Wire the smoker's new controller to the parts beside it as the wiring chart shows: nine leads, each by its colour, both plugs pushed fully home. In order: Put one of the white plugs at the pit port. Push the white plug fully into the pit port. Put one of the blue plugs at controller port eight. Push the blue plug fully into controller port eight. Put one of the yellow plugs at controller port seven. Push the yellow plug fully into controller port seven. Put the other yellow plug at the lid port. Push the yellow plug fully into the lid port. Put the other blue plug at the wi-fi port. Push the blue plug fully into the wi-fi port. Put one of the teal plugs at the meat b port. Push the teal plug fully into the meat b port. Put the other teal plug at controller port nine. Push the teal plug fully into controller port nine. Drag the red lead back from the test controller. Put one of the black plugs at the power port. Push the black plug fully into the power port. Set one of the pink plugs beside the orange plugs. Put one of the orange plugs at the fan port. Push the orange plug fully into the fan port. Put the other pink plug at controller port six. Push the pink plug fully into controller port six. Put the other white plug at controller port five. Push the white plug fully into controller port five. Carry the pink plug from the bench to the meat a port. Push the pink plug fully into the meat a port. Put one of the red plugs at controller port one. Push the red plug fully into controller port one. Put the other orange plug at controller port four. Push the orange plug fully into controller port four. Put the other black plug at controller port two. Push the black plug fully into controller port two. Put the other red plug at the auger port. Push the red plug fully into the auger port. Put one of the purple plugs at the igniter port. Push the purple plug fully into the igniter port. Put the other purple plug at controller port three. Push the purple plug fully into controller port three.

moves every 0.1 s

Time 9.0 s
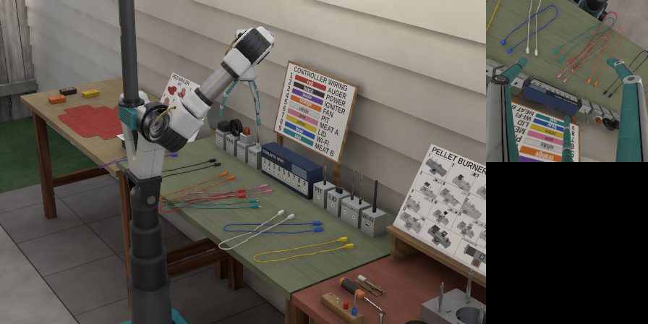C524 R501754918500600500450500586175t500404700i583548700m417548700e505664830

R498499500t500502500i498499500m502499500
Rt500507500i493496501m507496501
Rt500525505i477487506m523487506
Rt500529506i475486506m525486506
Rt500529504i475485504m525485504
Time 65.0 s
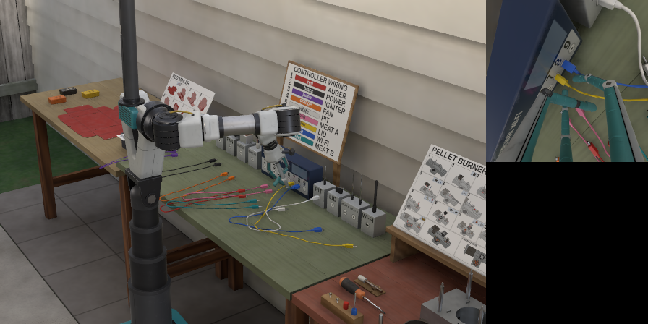C524 R543832930535591524425542449049t500554654i516511701m481506700e533729834

Rm502503500
hold
Ri501500499m501502500
hold
Rm500501500
R498497500
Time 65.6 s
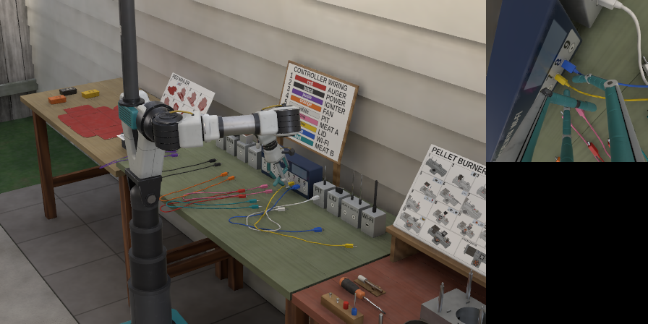C524 R543832930535591524425542449049t500554654i517510699m483510700e533729834

R496490498
R494481495
R495473484500503500500
R498470471500506500500
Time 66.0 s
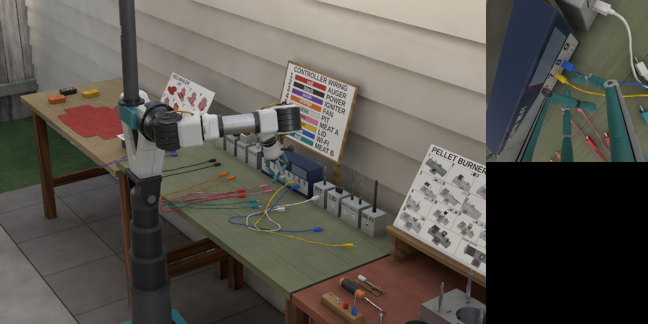C524 R542827928535591523424542450049t500554654i517510699m483510700e533726832

R507475455500509500500
R514482444500511500500e501486451
R521490436499512500500
R524495433499513500500
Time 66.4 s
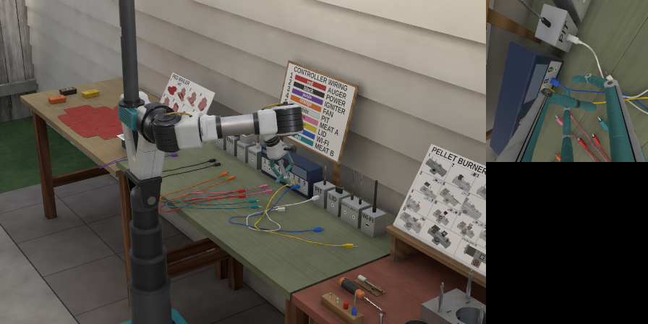C524 R547822911538591519419542459049t500554654i517510699m483510700e534722818

R525498431499514500500
R525499431500514500500e492499439
R525500431500514500500
R525499432499514500500
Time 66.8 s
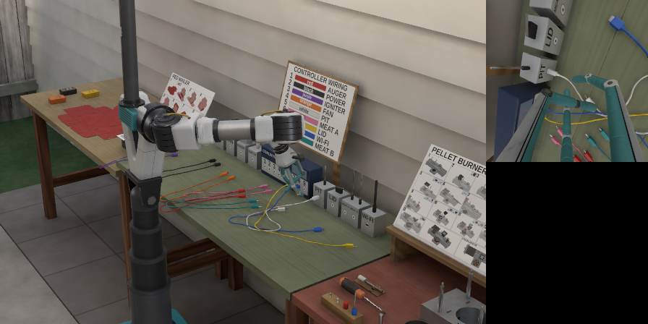C524 R556822889540591514414543472049t500554654i517510699m483510700e532721799

R525500432499514500500
R526500432499513500500
R526500431499513500500e479506445
R526499431500513500500e476504446
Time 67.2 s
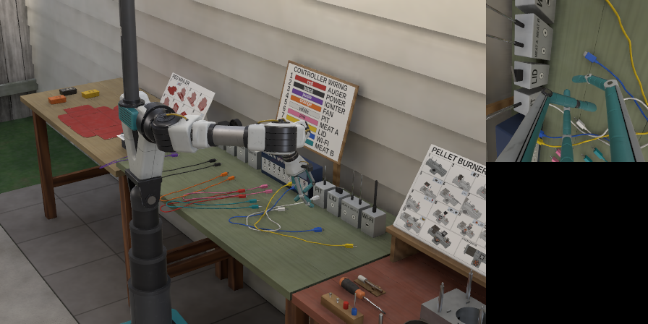C524 R564822867541591507411542484049t500554654i517510699m483510700e527723781

R526499432500514499500
R526499432500514499500
R526500432499514500500
R526501431499514500500
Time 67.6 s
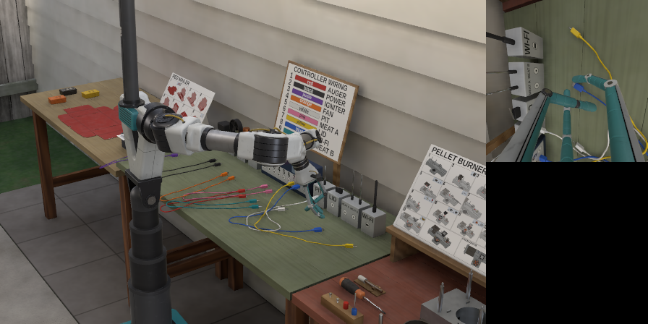C524 R573822845542591501409542497049t500554654i517510699m483510700e519725766

R525504433499514500500
R524508436500513499500e476509469
R523514448500510499500
R522520462
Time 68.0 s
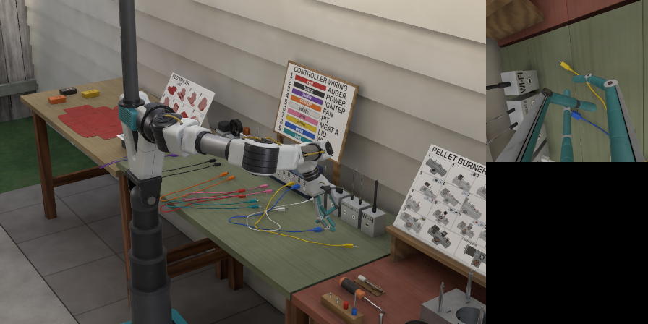C524 R581825826542591496410542509049t500554654i517510699m483510700e512728756

R517521478
R513519489
R507512496
hold
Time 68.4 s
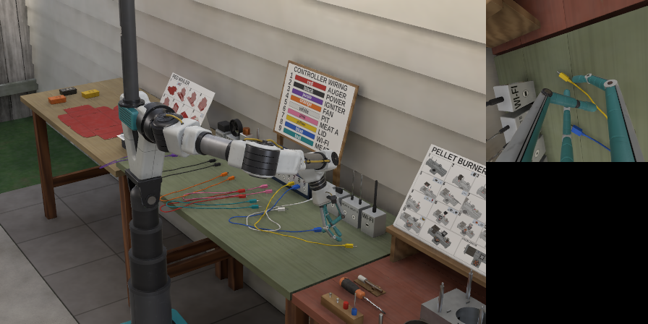C524 R586831821542591495410542510049t500554654i517510699m483510700e512729756

hold
hold
hold
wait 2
R508501501
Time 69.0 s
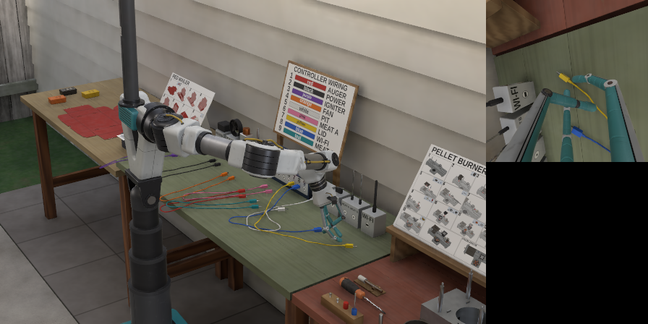C524 R586832821542590495410543510049t500554654i517510699m483510700e512729756

R516505501
R519513501
R517520502500499501500
R510520501
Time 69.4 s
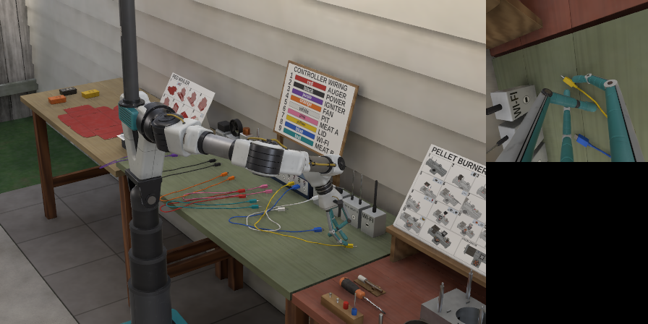C524 R592836822542591495410542510049t500554654i517510699m483510700e515730759

R505515501
R501508500
hold
R498500500
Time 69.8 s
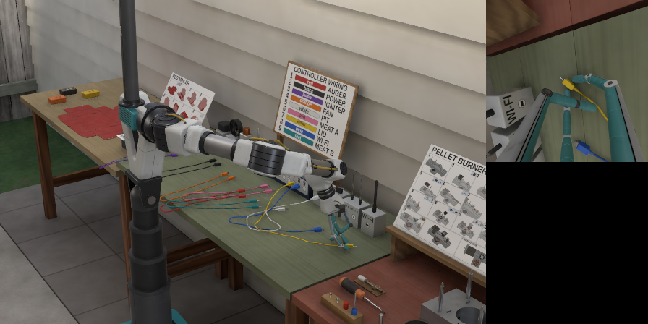C524 R593840822541591495410542509049t500554654i517510699m483510700e516731761

hold
hold
Ri495497501m506497501
hold
Ri494497501m506497501
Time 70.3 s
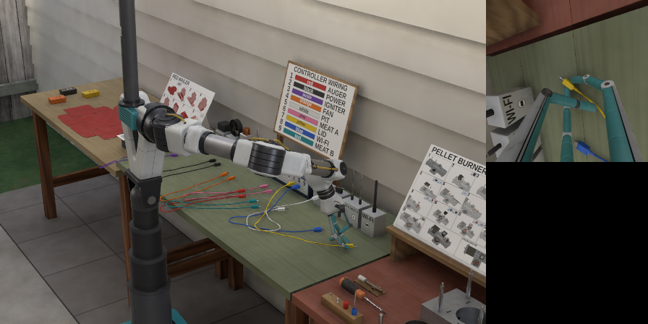C524 R593840822541591496410542509042t500554654i513507700m488507701e516731761

Ri492496499m508496499
hold
Ri491495498m510495497
Ri489496497m512495496
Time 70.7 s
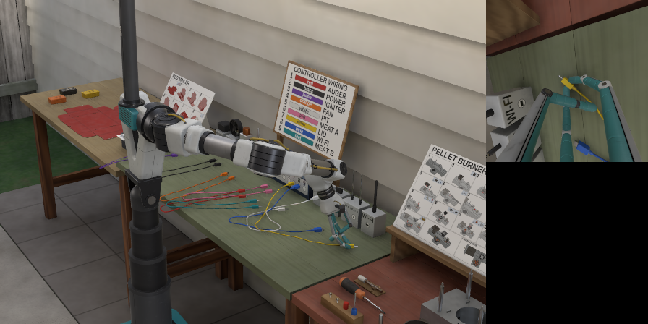C524 R593840822541591496410542509038t500554654i511504701m490504701e516731761

Ri488497497m513496496
Ri485499495m515498495
Ri484501495m516500495
Rm517501495
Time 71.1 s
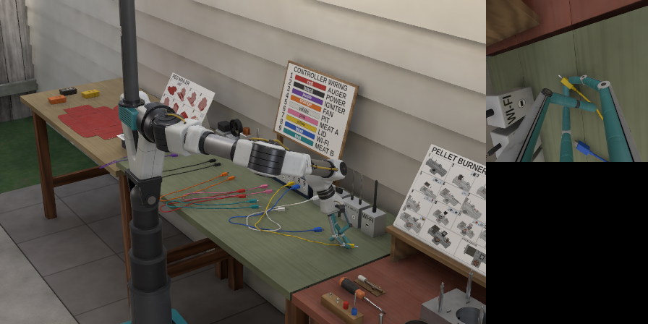C524 R593840822541591496410542509037t500554654i510505701m490504701e516731761

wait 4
R499498501
hold
hold
R497489500
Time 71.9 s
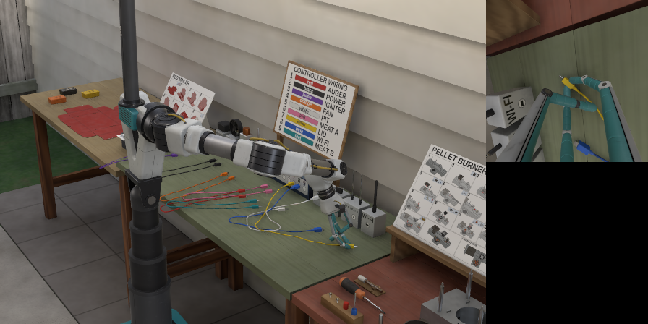C524 R593840822541591496410542509038t500554654i511506701m491505701e516731761

R494479501500498499500
R490466504500493499500
R486458510500488499500
R482457523500484500500e489490489
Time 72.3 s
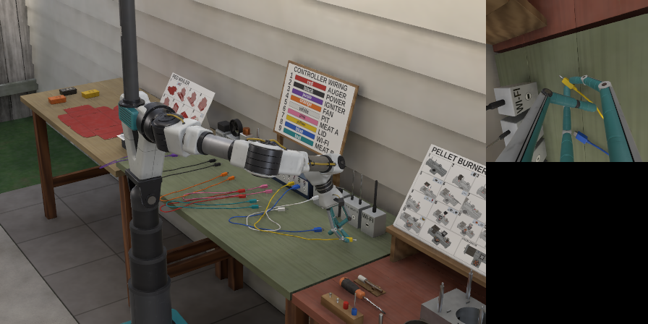C524 R591832823542591498410542505038t500554654i511506701m491505701e513730757

R478461538500482500500
R476472552499481500500
R475485561499481500500
R476494566500481500500
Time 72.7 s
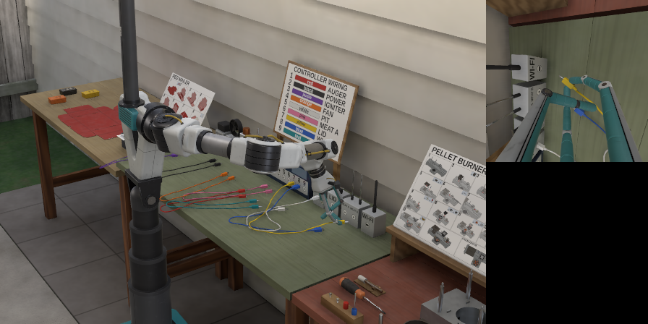C524 R584822837542590506411543487038t500554654i511506701m491505701e514727759

R476499568500481500500e521494530
R476500568501480500500e522494534
R476502568500480500500e522493537
R476506566500480500500
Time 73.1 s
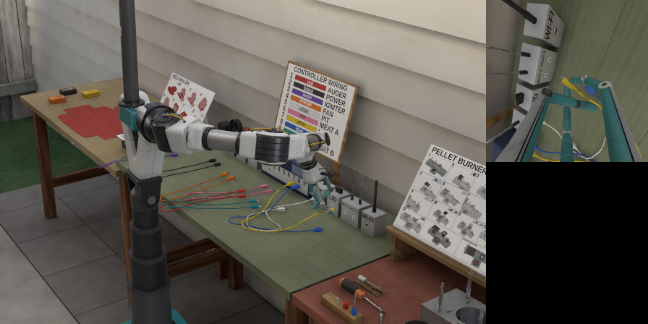C524 R577822858540591514415543468038t500554654i511506701m491505701e521724769

R479511562500481500500
R489518549501483500500
R499523535501485500500
R508521522501490500500
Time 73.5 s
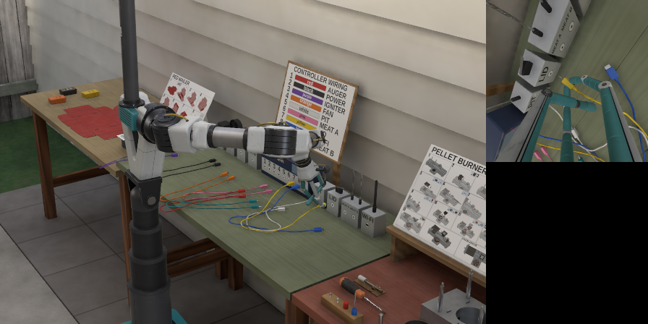C524 R573827875536591521423542453038t500554654i511506701m491505701e527725781

R510514515
R508506509
hold
hold
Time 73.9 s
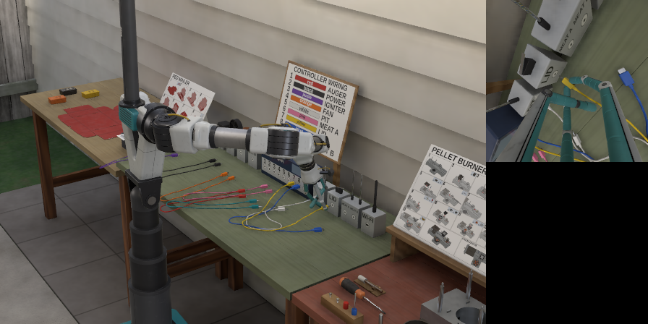C524 R576831879535591524425542449038t500554654i511506701m491505701e528727784

hold
hold
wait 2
R501499502499498500500
R503499505499496501500
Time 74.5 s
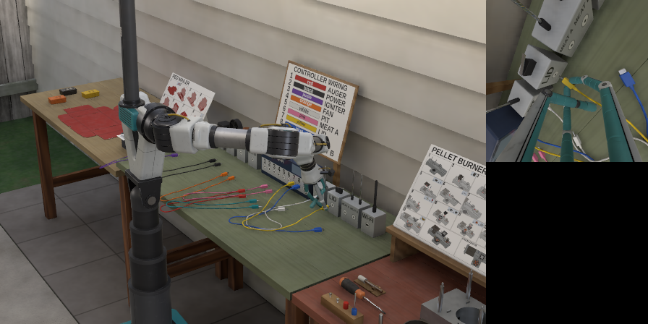C524 R576831880535591524425542448038t500554654i511506701m491505701e528728785

R505500506
R505499507500497501500
R506498506
R507497507e503498507
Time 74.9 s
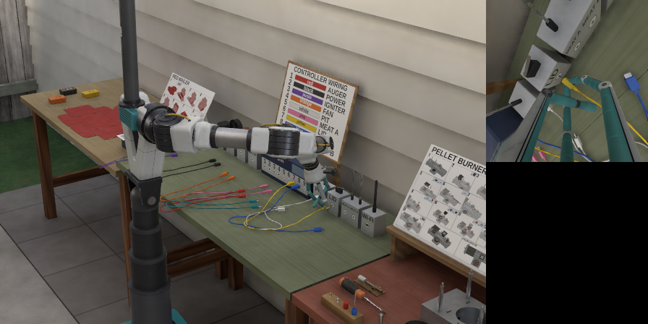C524 R578831882533591525427541446038t500554654i511506701m491505701e529728786

R508497507e502499508
R508497507
R508497507500500499500
R507497506
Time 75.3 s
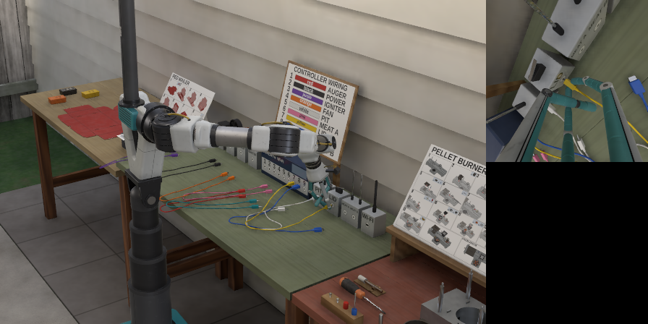C524 R580831883533591524427541446042t500554654i511510701m491510701e530727789

hold
hold
R501498501
R499499500
R498499500
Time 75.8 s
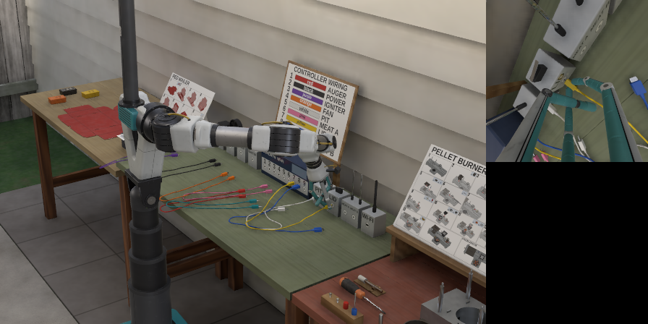C524 R581831883533591524427541446043t500554654i511511701m491511701e530727789

hold
R499499501
hold
hold
Ri507504500m493504500
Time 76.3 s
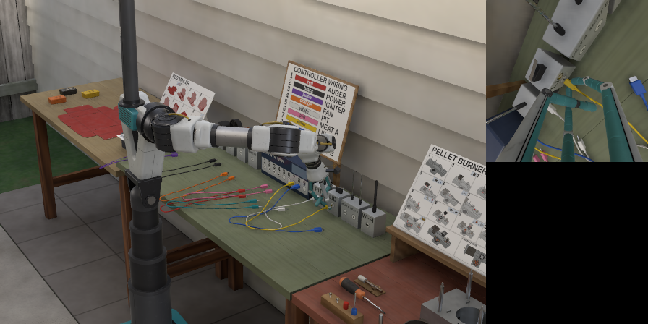C524 R580831883533591524427541446042t500554654i511510701m491510701e530727789

Ri506504500m494504500
Rm494504500
Ri504501500m496501500
Ri501498499m498498499
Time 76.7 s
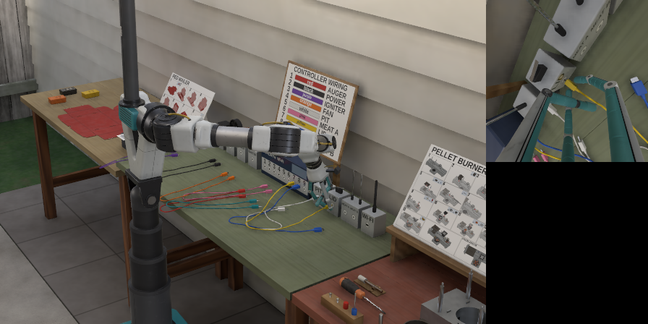C524 R581831883534591525427542446052t500554654i518514701m484514701e530728789

Ri500497499m499497499
Ri499497499m500497499
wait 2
R493499496500501500500m499500500
R487500492500502500500
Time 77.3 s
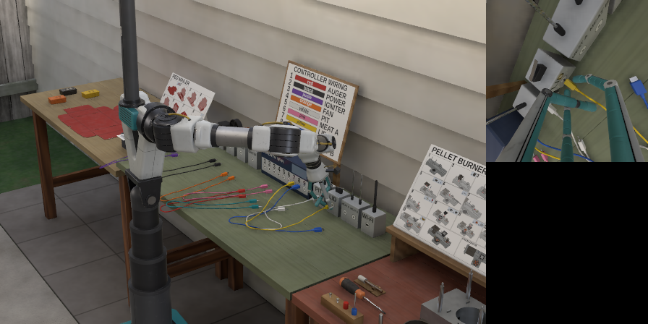C524 R580831883534591524427542446049t500554654i517510700m483510700e530727789

R484501489500503500500
R485501490501504500500
R490501493
hold
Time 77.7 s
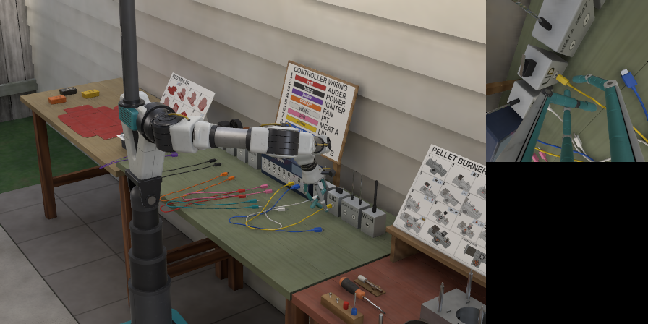C524 R576832880535591524425542449050t500554654i517510700m483510700e529727785

hold
hold
hold
Ri486491498m515491498
hold
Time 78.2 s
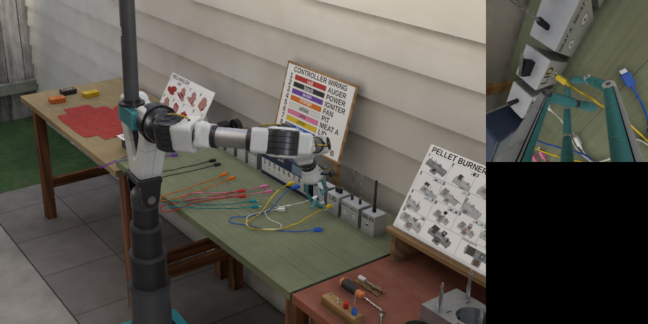C524 R576832880534591524425542449038t500554654i510506699m490506699e529728785

hold
Ri493497498m507496498
Ri489496497m511495496
Ri485494495m514493494
Ri482493493m518492492
Ri479493491m521491490
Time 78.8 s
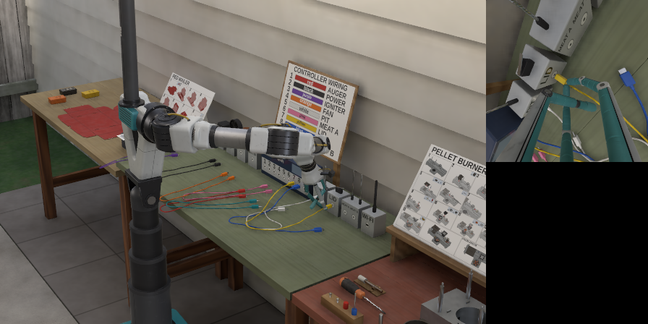C524 R576832879534591524425542449032t500554654i506502699m493502699e529728785

Ri478493490m523492489
hold
Ri498501499m504501499
Ri497502499m506501499
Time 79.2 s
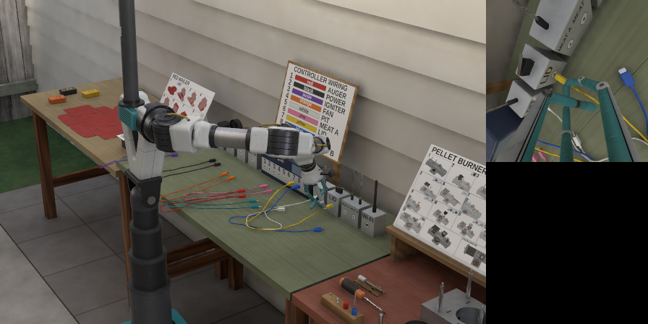C524 R576832879534591524425542449030t500554654i505501698m494501698e529728785

Ri495502498m508501499
R499499501i492501497m511500498
Ri490499496m513498496
R501499502i487498495m514497495
R503499503
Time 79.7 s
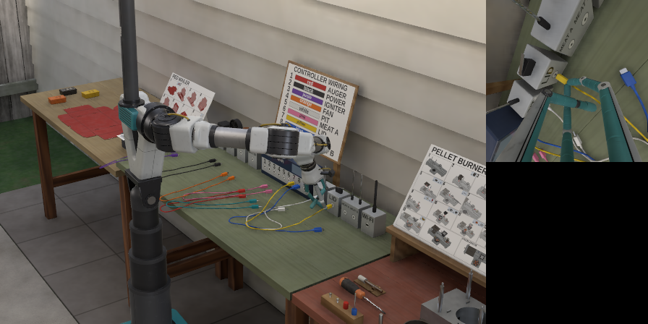C524 R576832880534591524425542449031t500554654i506504699m495503699e529727785

R505498505
R507497506
R509497507
R509497507500500499500i494492498m503492497
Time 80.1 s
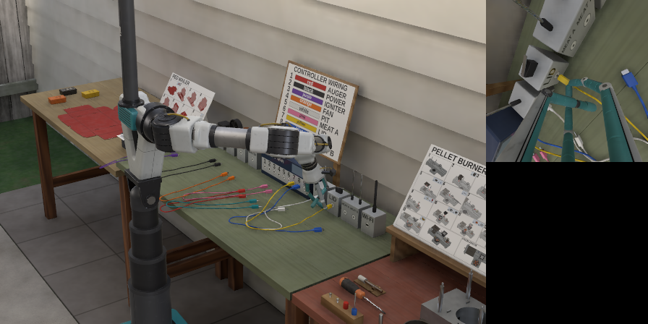C524 R577831880534591524424541449036t500554654i506508699m496509699e529728786

R508498506i491485496m504485495
Ri489478494m506477493
Ri490474493m510473491
R506499506i489473491m512472490
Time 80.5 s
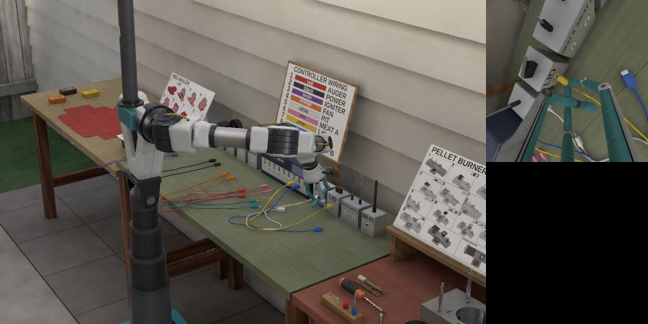C524 R577831880533591523424540449032t500554654i505504699m493503698e529728787

R503500504i488474490m513475490
R499501501i497502499m506502500
R499500501i494506499m509506500
Ri492510498m513511500
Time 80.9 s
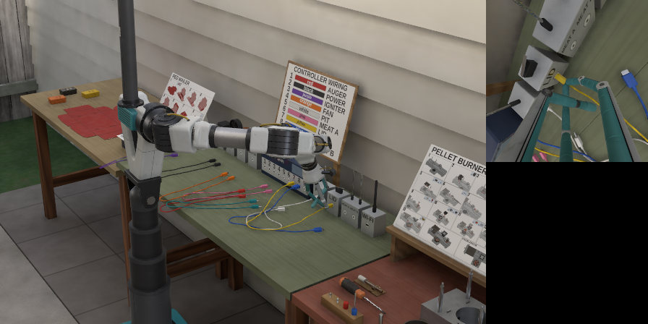C524 R577831881534591524425542449031t500554654i506502699m494502699e529728786

Ri490507497m515507498
Ri487503495m516504496
Ri483499494m516499494
hold
Ri509505500m487508500
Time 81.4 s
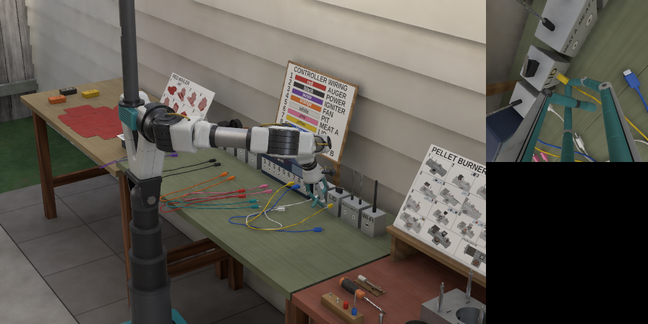C524 R577831881535591524425542449033t500554654i506506699m496505699e529728786

Ri512508500m489507499
Ri512508499m490508498
Ri509505500m490506500
Ri502499501m495501501
